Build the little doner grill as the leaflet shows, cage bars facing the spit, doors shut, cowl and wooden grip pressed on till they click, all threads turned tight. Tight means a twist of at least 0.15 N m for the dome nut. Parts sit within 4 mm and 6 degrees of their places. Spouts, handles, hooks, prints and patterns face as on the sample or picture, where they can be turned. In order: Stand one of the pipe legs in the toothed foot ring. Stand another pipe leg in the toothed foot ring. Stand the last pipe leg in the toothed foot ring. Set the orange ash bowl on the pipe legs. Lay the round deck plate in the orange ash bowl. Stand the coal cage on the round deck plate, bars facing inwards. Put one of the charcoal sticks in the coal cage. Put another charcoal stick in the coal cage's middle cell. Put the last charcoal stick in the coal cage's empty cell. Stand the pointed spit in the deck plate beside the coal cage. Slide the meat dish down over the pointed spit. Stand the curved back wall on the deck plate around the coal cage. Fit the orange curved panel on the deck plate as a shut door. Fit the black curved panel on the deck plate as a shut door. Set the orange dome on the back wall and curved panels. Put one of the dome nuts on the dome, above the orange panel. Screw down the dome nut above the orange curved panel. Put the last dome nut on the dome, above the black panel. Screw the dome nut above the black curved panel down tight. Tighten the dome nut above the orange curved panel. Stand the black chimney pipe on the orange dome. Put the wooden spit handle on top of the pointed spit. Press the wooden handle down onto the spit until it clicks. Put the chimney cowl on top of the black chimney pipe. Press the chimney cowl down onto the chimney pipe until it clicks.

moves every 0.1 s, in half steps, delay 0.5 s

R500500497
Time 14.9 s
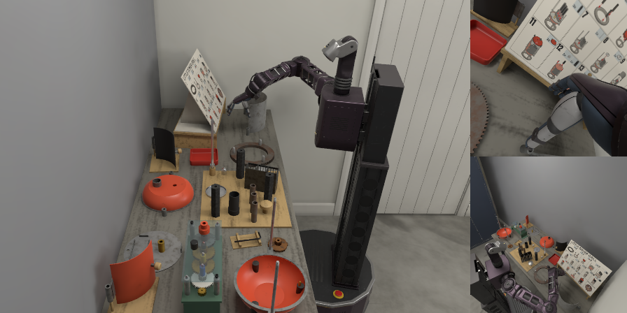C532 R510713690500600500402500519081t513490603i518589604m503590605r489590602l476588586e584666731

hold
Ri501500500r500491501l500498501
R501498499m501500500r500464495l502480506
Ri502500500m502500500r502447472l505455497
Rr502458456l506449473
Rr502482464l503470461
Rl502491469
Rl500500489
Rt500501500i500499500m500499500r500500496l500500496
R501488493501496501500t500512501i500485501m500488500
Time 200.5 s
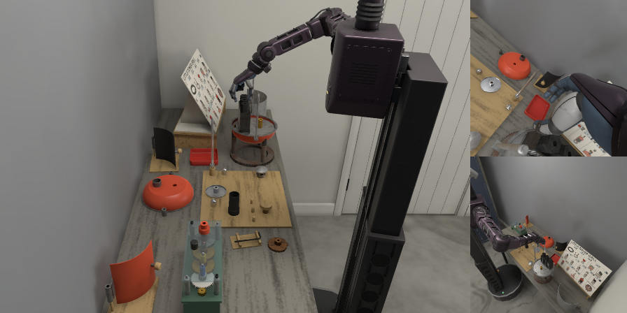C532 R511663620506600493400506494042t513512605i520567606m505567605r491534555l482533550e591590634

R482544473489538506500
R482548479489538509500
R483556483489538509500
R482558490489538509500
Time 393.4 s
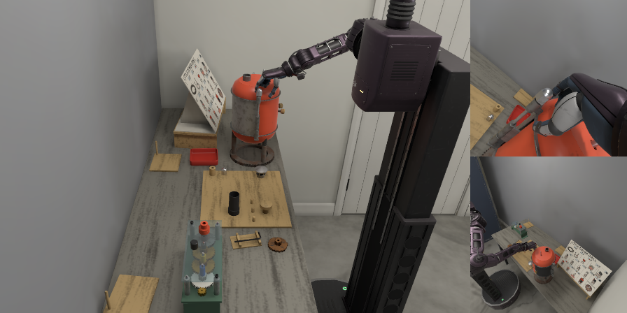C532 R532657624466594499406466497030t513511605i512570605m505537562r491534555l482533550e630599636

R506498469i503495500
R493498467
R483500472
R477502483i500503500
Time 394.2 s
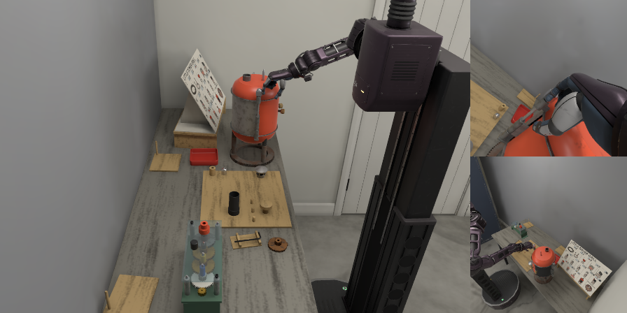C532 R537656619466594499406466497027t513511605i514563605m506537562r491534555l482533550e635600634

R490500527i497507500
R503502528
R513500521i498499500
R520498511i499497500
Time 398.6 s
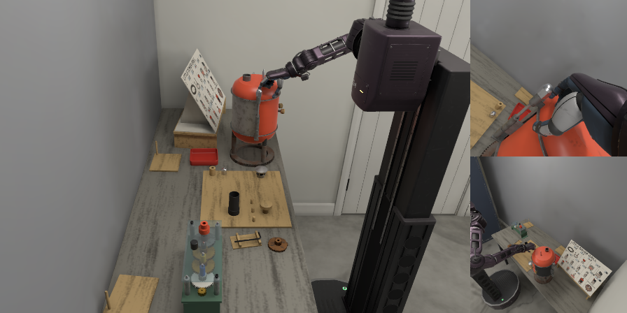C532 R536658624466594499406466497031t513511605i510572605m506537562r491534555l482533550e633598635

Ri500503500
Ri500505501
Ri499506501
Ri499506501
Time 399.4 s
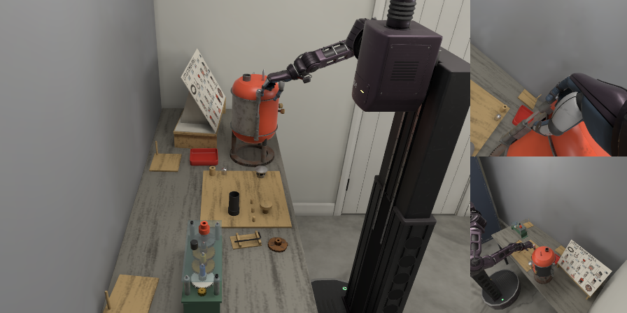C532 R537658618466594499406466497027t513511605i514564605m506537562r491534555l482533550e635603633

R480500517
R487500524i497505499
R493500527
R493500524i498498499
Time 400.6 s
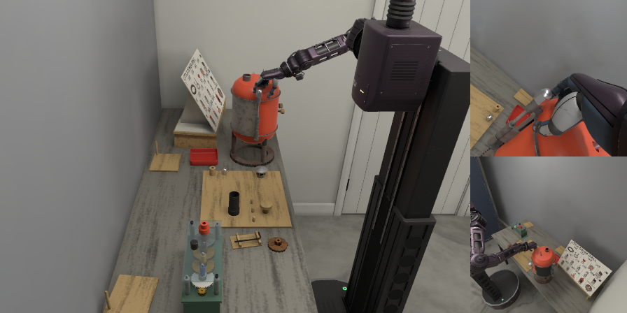C532 R531658624466594499406466497030t513511605i512569605m506537562r491534555l482533550e629600637

R510500493
R511500497
R513498501
R514498500i501496500
R516498499i501495500
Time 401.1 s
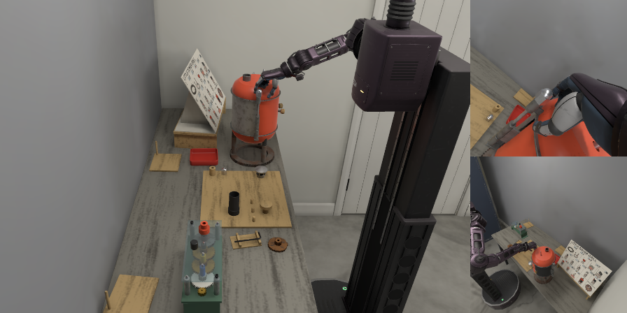C532 R531658624466594499406466497029t513511605i512568606m506537562r491534555l482533550e629600636

R514500497i501494500
R513500493i502493500
R511500489
R510500487i502494500
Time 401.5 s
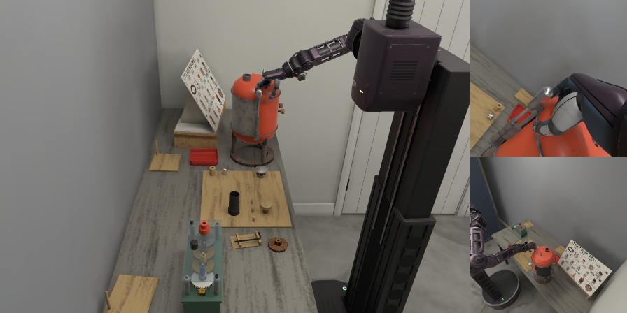C532 R533658624466594499406466497031t513511605i512572605m506537562r491534555l482533550e631600636

R508500486
R506500486i502499500
R503500483
R500500483i501502500
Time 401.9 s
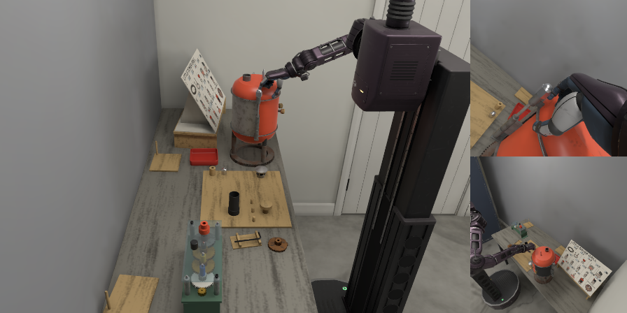C532 R536658624466594499406466497029t513511605i512568605m506537562r491534555l482533550e633599635

R497500483i501503500
R496500484i500504500
R494500486i500504500
R493500487i499504500
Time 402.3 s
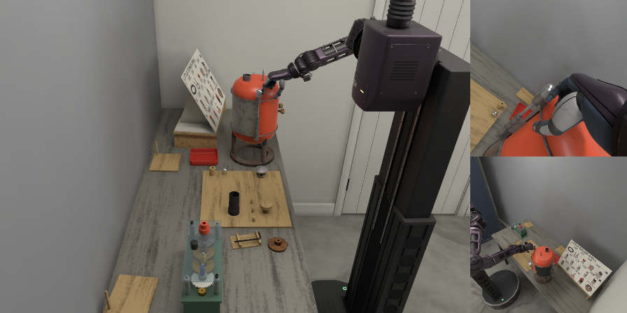C532 R538658622466594499406466497026t513511605i513563605m506537562r491534555l482533550e635600634

R491500489i499504500
R489500489i499505500
R486500492i499506500
R483500494
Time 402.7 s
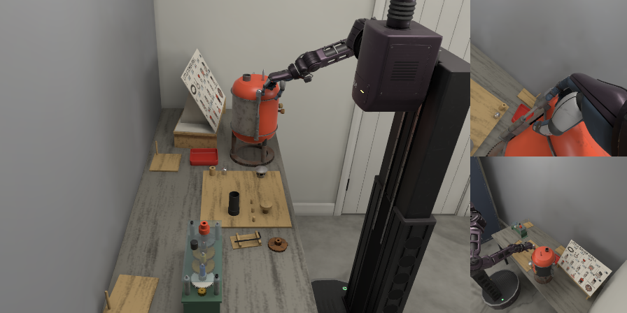C532 R538658619466594499406466497027t513511605i514565605m506537562r491534555l482533550e636601633

R483500497i499507501
R484500499i498508501
R486500503i498507500
R487500507
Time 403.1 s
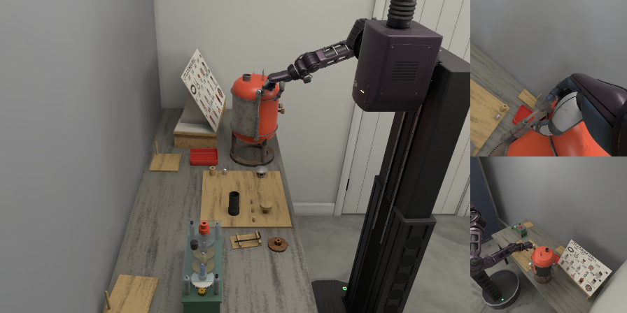C532 R537658618466594499406466497027t513511605i513564605m506537562r491534555l482533550e635603633

R489500509
R489500509i498501500
R492500511
R494500511i499498500
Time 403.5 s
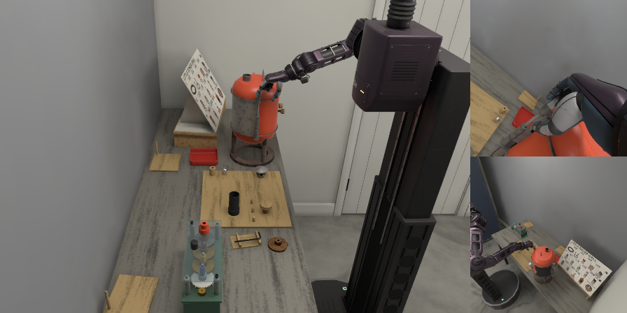C532 R534658617466594499406466496029t513511605i513569606m506537562r491534555l482533550e633604634

R497500511i499496500
R499500510i500495500
R503500508i501495500
R504500507i501495500
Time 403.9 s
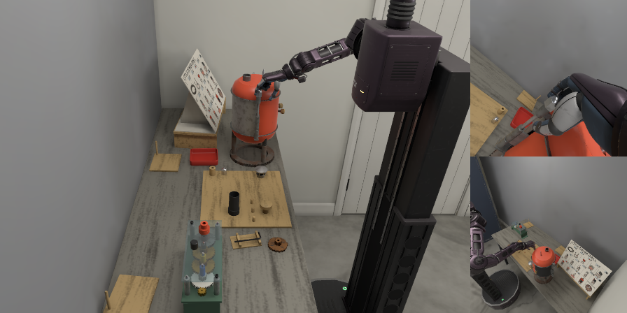C532 R532658619466594499406466496031t513511605i512573605m506537562r491534555l482533550e631603635

R507500507
R509500508i501494499
R513500507i501493499
R514500503
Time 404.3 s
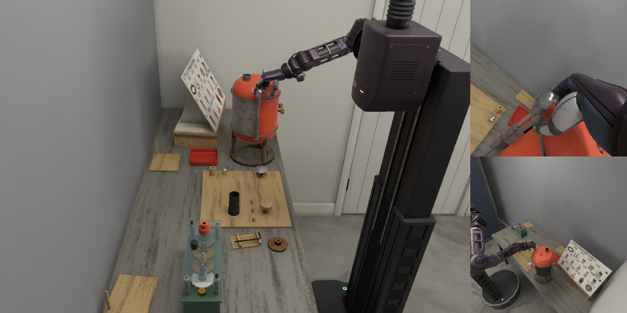C532 R531658622466594499406466497031t513511605i511571605m506537562r491534555l482533550e630602636

R514498500i501494500
R514498497i501494500
R513498493
R511500489
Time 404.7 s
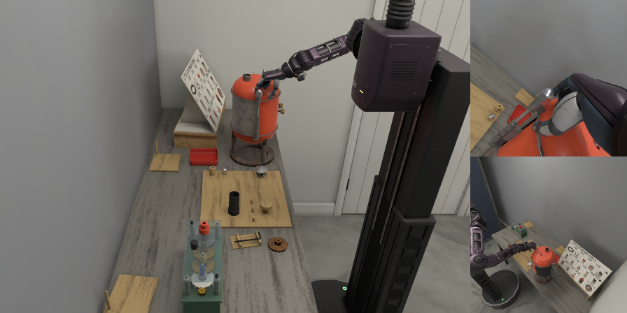C532 R532658623466594499406466497030t513511605i512570605m506537562r491534555l482533550e630600636

R510500487
R508500486i501499501
R507500484i501501501
R503500483i501502501
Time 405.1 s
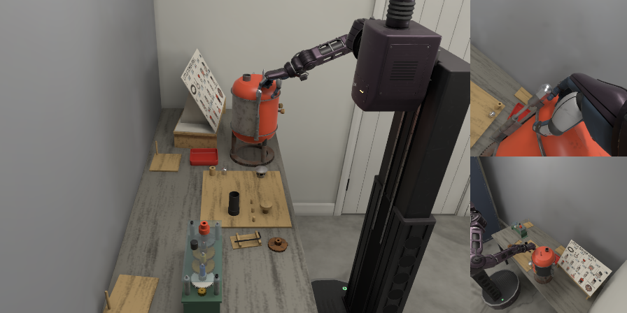C532 R535658625466594499406466497028t513511605i512566605m506537562r491534555l482533550e632599635

R500500483i501503500
R497500483
R497500483i501504500
R494500486i501505500
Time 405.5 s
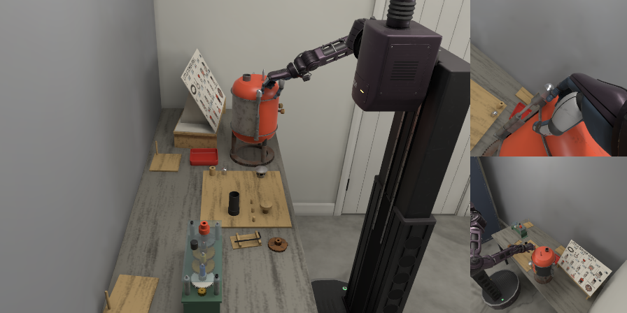C532 R537658623466594499406466497027t513511605i512563605m506537562r491534555l482533550e635599634

R493500487i500505500
R490500487i500505500
R489500489i499505500
R487500490
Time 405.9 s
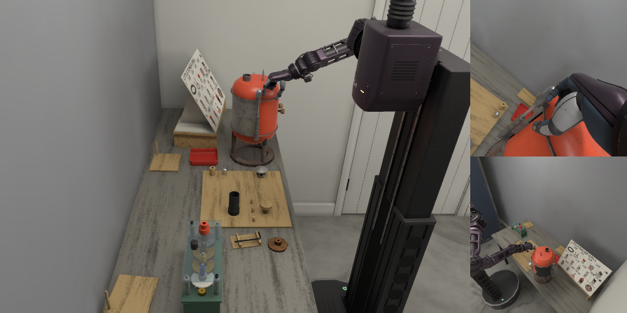C532 R538658620466594499406466497027t513511605i513564605m506537562r491534555l482533550e636601633

R484500493i499506501
R482500496i499507501
R482500499i498507500
R486500503
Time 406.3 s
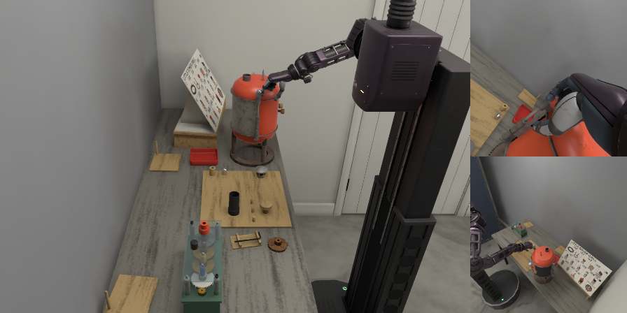C532 R537658618466594499406466497027t513511605i514565605m506537562r491534555l482533550e635603633

R489500506
R489500509
R489500509
R490500510i498500500
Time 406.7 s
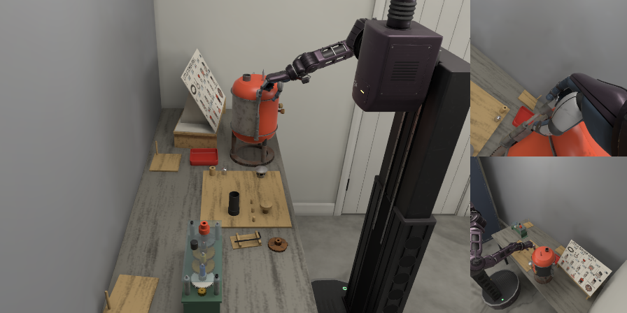C532 R535658617466594499406466496029t513511605i514568606m506537562r491534555l482533550e633604634

R494500511i498498500
R497500511i499497500
R499500510i500495500
R501500507
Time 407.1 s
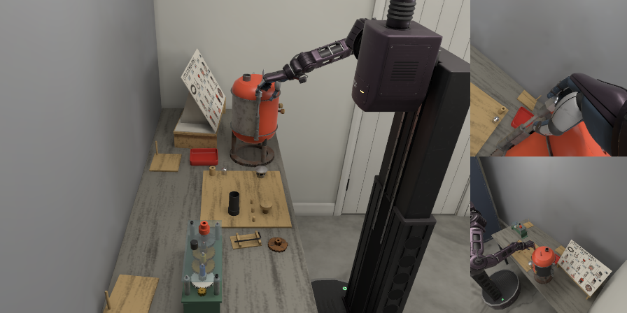C532 R533658618466594499406466496031t513511605i513572606m506537562r491534555l482533550e631604635

R504500507i501495499
R507500507
R509498508i501494500
R511498508i501494500
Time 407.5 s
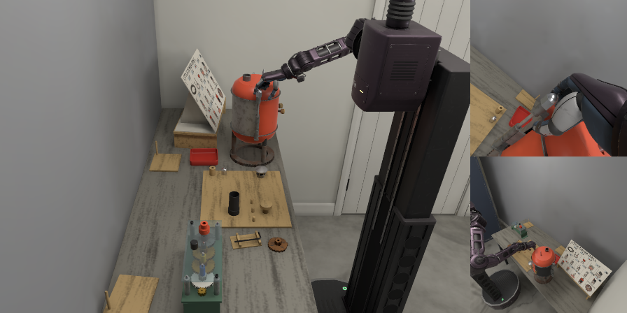C532 R531658621466594499406466497031t513511605i511572605m506537562r491534555l482533550e630602636

R513498504i501493500
R514500500i501493500
R514500497i501493500
R514498494
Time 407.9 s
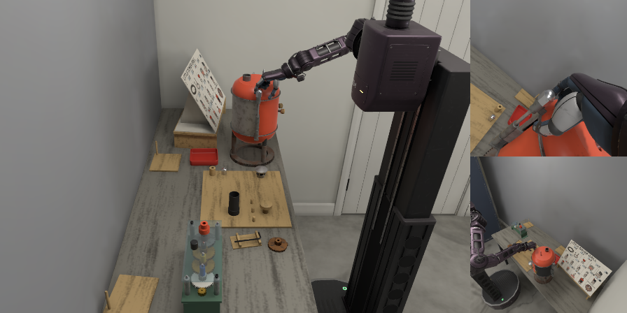C532 R532658623466594499406466497030t513511605i512571605m506537562r491534555l482533550e630601636

R513498490
R511498486
R508500486
R506500489i501501500
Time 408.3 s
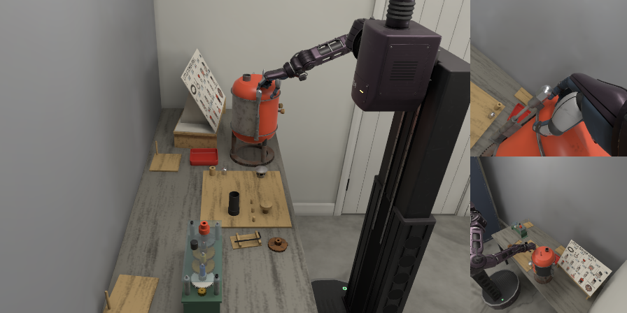C532 R534658624466594499406466497029t513511605i512569605m506537562r491534555l482533550e632599636

R503502489i501502501
R500500486i501503501
R499500484i500504501
R499500484i500505500
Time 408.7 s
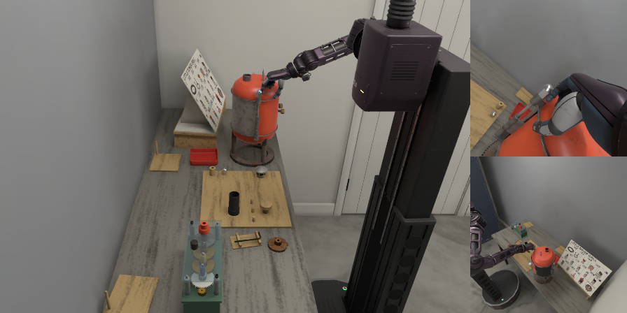C532 R537658623466594499406466497026t513511605i513562605m506537562r491534555l482533550e634599635

R496500484i499505500
R493500487
R490500487i499504500
R489500489i500505500
